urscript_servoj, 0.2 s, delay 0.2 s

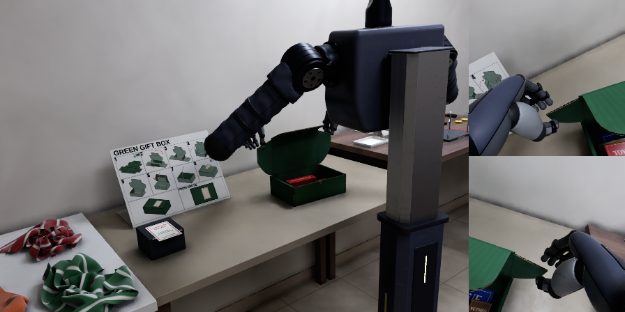R joints 44 48 -56 107 39 -62 60, 561 -176 221, 1 26 -97, 100 -3 0, 26, tips 15 27 124, 21 67 126, 4 68 125, -12 68 121, -27 70 109. L joints 29 42 -43 117 24 -78 70, 524 171 221, 6 -25 -97, -97 -24 0, 26, tips 15 -26 125, 21 -67 125, 5 -68 126, -12 -68 122, -27 -70 109. Torso joints 830. Base. Camera -951 813 658, 90 -33 -28, -36 -93 -7
servoj([0.7597, 0.8397, -0.9800, 1.8733, 0.6795, -1.0769, 1.0537]) # right
rq_move(187) # right
set_thumb([0.015, 0.027, 0.124]) # right
set_index([0.021, 0.067, 0.126]) # right
set_middle([0.004, 0.068, 0.125]) # right
set_ring([-0.012, 0.068, 0.121]) # right
set_little([-0.027, 0.070, 0.109]) # right
servoj([0.5102, 0.7307, -0.7466, 2.0480, 0.4106, -1.3570, 1.2185]) # left
rq_move(186) # left
set_thumb([0.015, -0.026, 0.125]) # left
set_index([0.021, -0.067, 0.125]) # left
set_middle([0.005, -0.068, 0.126]) # left
set_ring([-0.012, -0.068, 0.122]) # left
set_little([-0.027, -0.070, 0.109]) # left
set_torso([0.830])
set_base([0.000, 0.000, 0.0000])

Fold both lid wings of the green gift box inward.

servoj([0.7262, 0.8222, -0.9900, 1.8464, 0.6319, -1.0436, 1.0683]) # right
rq_move(186) # right
set_middle([0.004, 0.067, 0.126]) # right
set_little([-0.027, 0.071, 0.109]) # right
servoj([0.4780, 0.7200, -0.7612, 2.0146, 0.3743, -1.3052, 1.2182]) # left
set_index([0.021, -0.067, 0.126]) # left
set_little([-0.027, -0.069, 0.109]) # left
set_base([0.000, 0.000, 0.0003])
